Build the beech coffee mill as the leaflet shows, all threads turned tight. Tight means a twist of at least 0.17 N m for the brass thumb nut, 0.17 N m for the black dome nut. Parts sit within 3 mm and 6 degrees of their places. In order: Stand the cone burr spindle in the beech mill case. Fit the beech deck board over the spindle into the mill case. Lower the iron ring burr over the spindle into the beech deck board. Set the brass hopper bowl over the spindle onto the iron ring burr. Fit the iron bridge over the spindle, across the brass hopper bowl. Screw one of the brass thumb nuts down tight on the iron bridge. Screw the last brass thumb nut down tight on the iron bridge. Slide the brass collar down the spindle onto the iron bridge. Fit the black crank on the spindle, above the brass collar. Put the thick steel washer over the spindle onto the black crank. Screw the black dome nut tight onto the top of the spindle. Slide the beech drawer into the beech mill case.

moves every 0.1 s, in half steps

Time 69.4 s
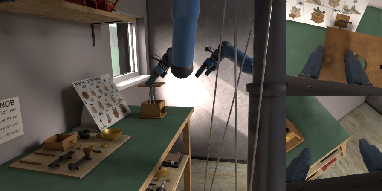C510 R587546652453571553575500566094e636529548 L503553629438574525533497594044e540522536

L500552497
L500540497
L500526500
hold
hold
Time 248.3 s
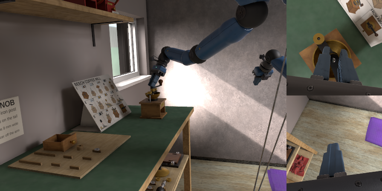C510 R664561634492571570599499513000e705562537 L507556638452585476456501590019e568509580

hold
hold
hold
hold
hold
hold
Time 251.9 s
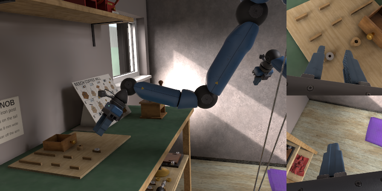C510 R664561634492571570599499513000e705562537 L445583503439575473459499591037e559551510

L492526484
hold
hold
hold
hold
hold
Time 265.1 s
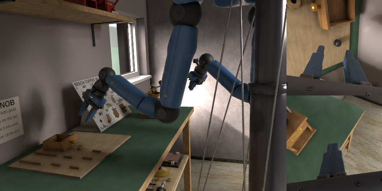C510 R564561623475571566593499536000e627562538 L424575540447584511429449548039e518560493

L475518510497472477500
L475516510498472476500
L475516513499472477500
L477516513499472477500
L477516513501472476500
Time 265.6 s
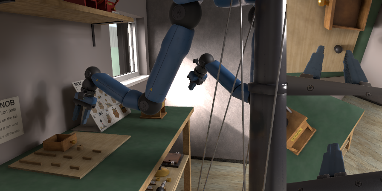C510 R564561623475571566593499536000e627562538 L417580543466594497409468527039e502553504

L476516515504472476500
L476516515505472478500
L476514515505472478500
L477514516506472479500
L476514517509472480500
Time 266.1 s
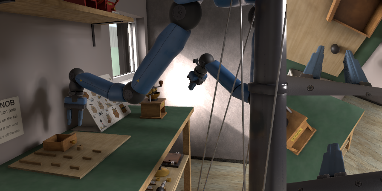C510 R564561623475571566593499536000e627562538 L410585548489599496401489499039e486543511

L477514516509472480500
L482510512507478484500
L488506510507486489500
L494502505505492496500
hold
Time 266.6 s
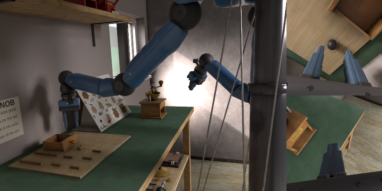C510 R564561623475571566593499536000e627562538 L406587550500600500401500483039e477534513

hold
L504522505500502500500
L505544506
L505552506
L503550503
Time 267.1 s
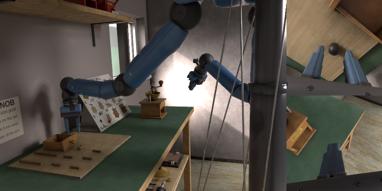C510 R564561623475571566593499536000e627562538 L407596551500600500401500484039e478534513

L501538502
L500526500
L500512500
hold
hold
L502500499500500500460
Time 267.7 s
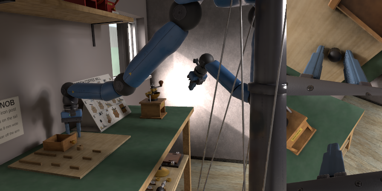C510 R564561623475571566593499536000e627562538 L407601551500600500401500484039e477534514

hold
hold
hold
hold
hold
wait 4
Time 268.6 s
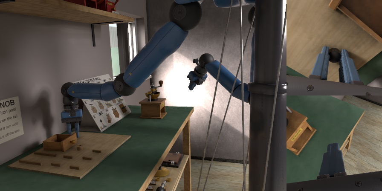C510 R564561623475571566593499536000e627562538 L407601551500600500401500484023e477534513

L497500500
hold
hold
hold
L500472500
L500442500
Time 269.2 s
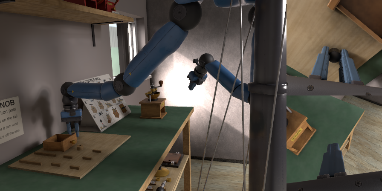C510 R564561623475571566593499536000e627562538 L407599551500600500401500484023e477534513

L500416500
L502404499
L502410499
L500432500
L500462500
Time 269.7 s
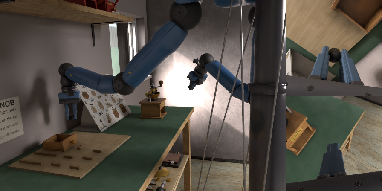C510 R564561623475571566593499536000e627562538 L407576551500600500401500484023e476533514

hold
hold
hold
L500498500
R500490500e500490500 L500488500e500490500
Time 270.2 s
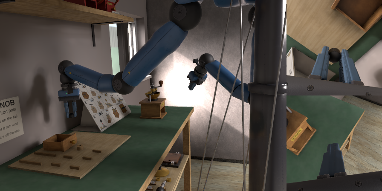C510 R564561623475571566593499536000e627562538 L407575551500600500401500484023e476532514

R500472500e500474500 L500472500e500472500
R502458499e498460501 L500458500e500460500
R502452499e497458503 L502452499e498456501
R502450499e495458504 L502450499e498458501
R500456500e498460501 L500456500e500458500
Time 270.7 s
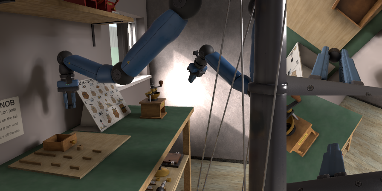C510 R564548623475571566593499536000e627553539 L407563551500600500401500484023e476523514

R500470500e505460496 L500470500e502460499
R500488500e506476495 L500486500e502478499
hold
hold
hold
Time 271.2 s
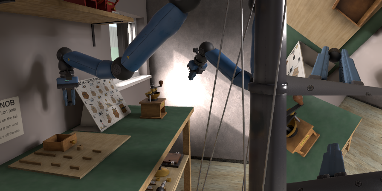C510 R564546623475571566593499536000e627548538 L407560551500600500401500484023e476518514

hold
R498500501498504504500
R498500504495508509500
R495502507493514516500
R492504509489520522500
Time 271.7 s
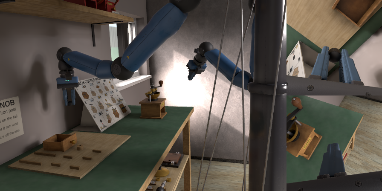C510 R563546624474572565596509528000e627548539 L407560551500600500401500484023e476518514

R490504510488522526500
R492502512488522526500
R493502511486524524500
R492502509486524524500
R489502509488524526500
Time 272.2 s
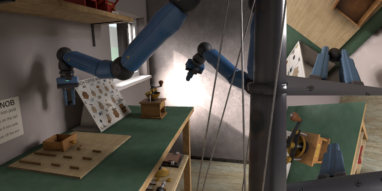C510 R561547627470573562594535504000e624547541 L407560551500600500401500484023e476518514

R489502512488524526500
R490502510485522526500
R490502510485522526500
R490500510486524524500
R490500510486524524500
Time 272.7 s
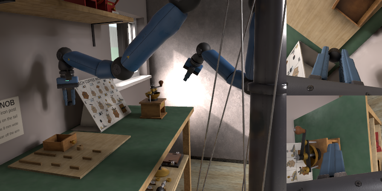C510 R558548630466573559580555477000e622547544 L407560551500600500401500484023e476518514

R490500510485522526500
R490500510485522526500
R490500510483524524500
R488500510483524524500
R488500510483522524500
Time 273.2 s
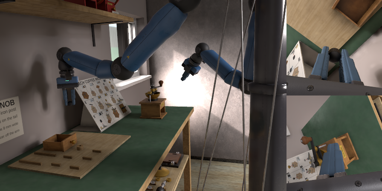C510 R555548633461574556558566452000e620547547 L407560551500600500401500484023e476518514

R490500510483522524500
R490498510483524524500
R489498509482524522540
R489498509482522522540
R489498509482522522540
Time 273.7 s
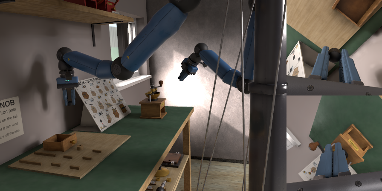C510 R552548636457574552530566431013e618546550 L407560551500600500401500484023e476518514

R490498510482522522540
R489498512482522522529
R489498509482522522500
R489498509481522524500
R489498509479524522500
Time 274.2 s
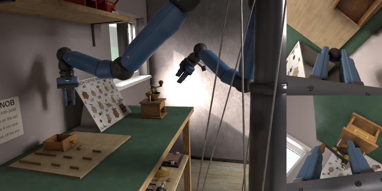C510 R548548639452573549499555417050e617546553 L407560551500600500401500484023e476518514

R489498509481524521500
R489498509481522521500
R489498509479522522500
R489498509478522521500
R489498509478522521500
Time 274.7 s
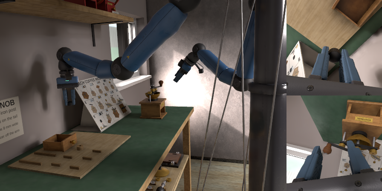C510 R545547641448572545471535411050e615545557 L407560551500600500401500484023e476518514

R490496510478522521500
R489496509478522521500
R489496509478520521500
R489496509478520521500
R489496509477522519500
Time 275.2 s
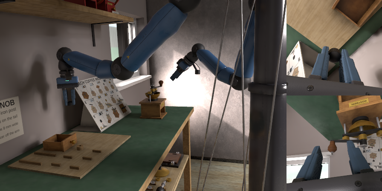C510 R542547644442570542448508415050e614544560 L407560551500600500401500484023e476518514

R489496509477522519500
R491496508477522519500
R491496508477520519500
R491496508476520517500
R489496509476522517500
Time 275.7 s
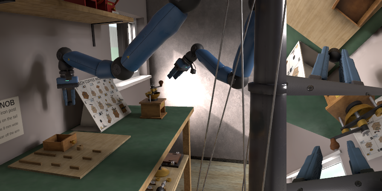C510 R539546647438569538433479429050e612542563 L407560551500600500401500484023e476518514

R489496509476522517500
R491496508476520517500
R491494508476520517500
R489494509476520517500
R489494509474520516500
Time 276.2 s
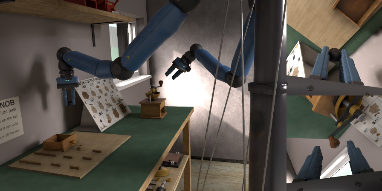C510 R536545649434567534426452452050e611541567 L407560551500600500401500484023e476518514

R491494508473520517500
R492496509473520517500
R492494509474520516500 L503500503
R491494508474520516500 L515496521503492503500
R489494506473518517500 L530494540506482508500
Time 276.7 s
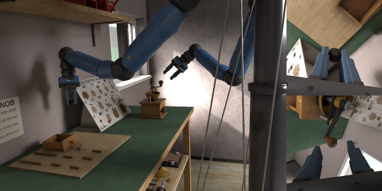C510 R533543651430564530429432482050e610540570 L409560555498600501402498480023e477518515

R491494508471518516500 L543490553509474511500
R492494509473520514500 L554488559512470511500
R492494509473520514500 L561486559513468510500
R491494508471518516500 L563486554515468509500
R491492508470518514500 L568486551516468507500
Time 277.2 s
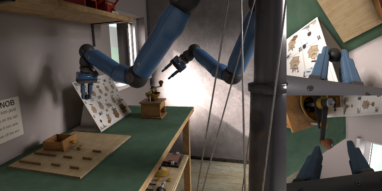C510 R531542654426562526440421514050e609538573 L425556570486598511413493452023e490527517

R491492508472518513500 L573486551517468504500
R494492508472518513500 L580486556517470502500
R494494508470518514500 L584484561517470499500
R492494509470518514500 L585484562517472496500
R491494508472518513500 L585486565516474494500
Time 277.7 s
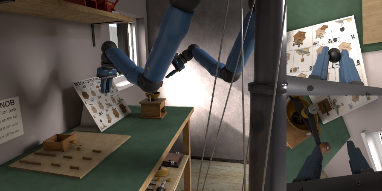C510 R528540656422559522455423546050e608536577 L447552586481596522430503428023e503533519

R492494506470518511500 L583490566514474491500
R492494506469516513500 L581490570511474488500
R491496508469516513500 L580490572510476487500
R492498506469516510500 L580490572507474486500
R495500507469516510500 L580492572504472483500
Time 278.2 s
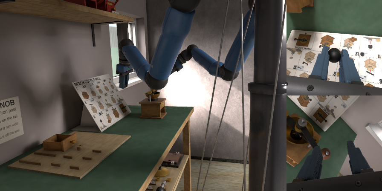C510 R526539658419556518473437573050e607534580 L470550606486596526451516414023e511532527

R495500507469516510500 L577494574502472483500
R494502505468516511500 L571496571499470483500
R495502504466516509500 L565496566494468484500
R497506503468516508500 L558496558493468485500
R498506501468516508500 L554496554491468486500
